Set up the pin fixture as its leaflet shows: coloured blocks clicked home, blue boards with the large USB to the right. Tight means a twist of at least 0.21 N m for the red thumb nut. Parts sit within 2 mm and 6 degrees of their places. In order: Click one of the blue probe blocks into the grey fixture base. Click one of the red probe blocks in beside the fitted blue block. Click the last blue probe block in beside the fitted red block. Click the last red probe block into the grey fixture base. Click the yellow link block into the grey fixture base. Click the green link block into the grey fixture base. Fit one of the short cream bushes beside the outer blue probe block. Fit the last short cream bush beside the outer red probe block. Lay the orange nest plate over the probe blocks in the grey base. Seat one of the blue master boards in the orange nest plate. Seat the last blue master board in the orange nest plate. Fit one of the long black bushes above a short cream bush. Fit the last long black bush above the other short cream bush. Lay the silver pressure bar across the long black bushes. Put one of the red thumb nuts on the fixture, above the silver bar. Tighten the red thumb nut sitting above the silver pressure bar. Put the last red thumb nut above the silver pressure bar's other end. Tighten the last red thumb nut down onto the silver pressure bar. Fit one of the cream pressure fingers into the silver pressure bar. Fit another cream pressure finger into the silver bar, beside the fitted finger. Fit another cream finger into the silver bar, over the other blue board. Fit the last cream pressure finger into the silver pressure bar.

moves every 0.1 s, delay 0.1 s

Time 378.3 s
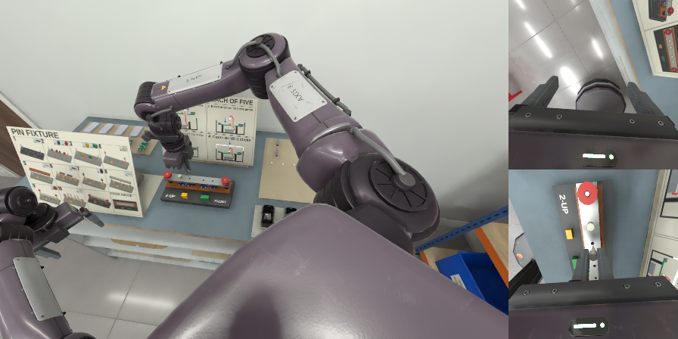C552 R442641358500600500513500599012e510544346 L374647299500600500565500576110e431605232 E451552

R501502498
R501505497
R501504498
R500502499
R500503499
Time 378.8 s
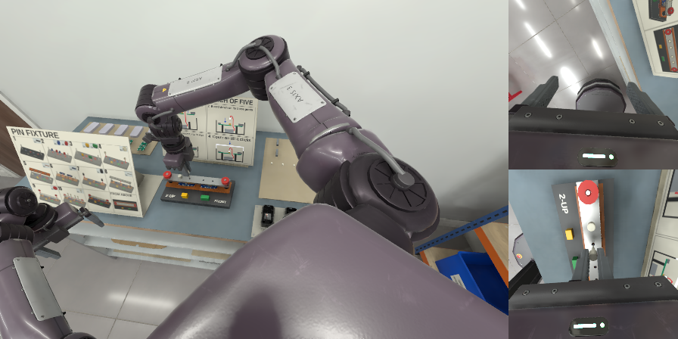C552 R442643358500600500513500599012e510545346 L374647299500600500565500576110e431605232 E451552

R501505498
R501503498
hold
hold
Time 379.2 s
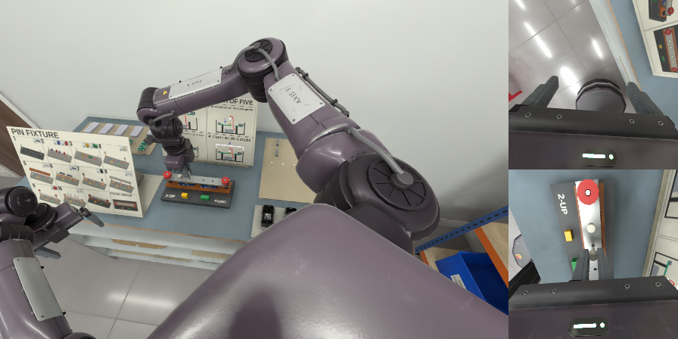C552 R442645358500600500513500599012e510546346 L374647299500600500565500576110e431605232 E451552

R501504499
R500509499
R500511499
R501511499
